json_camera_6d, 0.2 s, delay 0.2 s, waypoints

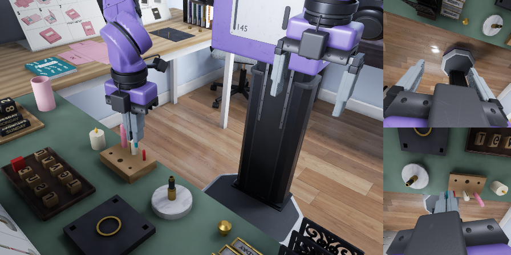R -122 14 679, -2 83 55, -90 -26 35, 6. L 189 -51 517, -3 84 55, -79 -35 50, 94. Base. Camera 528, 3 -83 -55
{"right": {"position": [-0.122, 0.014, 0.679], "rotation": [-0.438, 0.488, -0.755, -0.899, -0.261, 0.353], "gripper": 0.006}, "left": {"position": [0.189, -0.051, 0.517], "rotation": [-0.613, 0.421, -0.668, -0.789, -0.354, 0.502], "gripper": 0.094}, "base": [0.000, 0.000, 0.000]}

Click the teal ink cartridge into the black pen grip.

{"right": {"position": [-0.047, 0.053, 0.628], "rotation": [-0.437, 0.487, -0.756, -0.899, -0.260, 0.352], "gripper": 0.000}, "left": {"position": [0.190, -0.050, 0.516], "rotation": [-0.613, 0.421, -0.668, -0.789, -0.355, 0.501], "gripper": 0.094}, "base": [0.000, 0.000, 0.000]}
